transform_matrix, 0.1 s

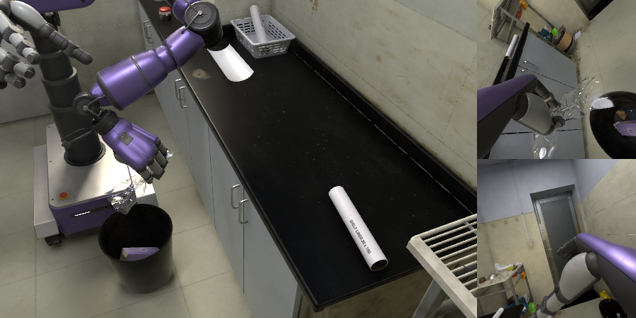R 871 95 1187, 63 63 -47, 78 -47 42, 168, tips 26 -19 216, 37 182 218, 7 183 219, -22 184 213, -49 181 180. L 634 245 582, -22 27 -94, -84 -54 4, 0, tips 26 -64 218, 37 -89 220, 7 -90 220, -22 -88 213, -48 -91 191. Camera 1744 172 1578, -71 27 -65, 36 93 -1
right matrix: -0.043 0.779 0.625 0.871 0.623 -0.469 0.626 0.095 0.781 0.416 -0.465 1.187; gripper: 0.168; thumb: 0.026 -0.019 0.216; index: 0.037 0.182 0.218; middle: 0.007 0.183 0.219; ring: -0.022 0.184 0.213; little: -0.049 0.181 0.180
left matrix: 0.492 -0.843 -0.219 0.634 -0.800 -0.537 0.267 0.245 -0.342 0.044 -0.939 0.582; gripper: 0.000; thumb: 0.026 -0.064 0.218; index: 0.037 -0.089 0.220; middle: 0.007 -0.090 0.220; ring: -0.022 -0.088 0.213; little: -0.048 -0.091 0.191

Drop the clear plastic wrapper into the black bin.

right matrix: -0.044 0.780 0.624 0.871 0.622 -0.468 0.628 0.095 0.781 0.416 -0.465 1.188; thumb: 0.026 -0.018 0.216
left matrix: 0.474 -0.857 -0.203 0.628 -0.808 -0.515 0.286 0.228 -0.349 0.029 -0.937 0.530; thumb: 0.026 -0.065 0.217; index: 0.037 -0.088 0.219; middle: 0.007 -0.089 0.220
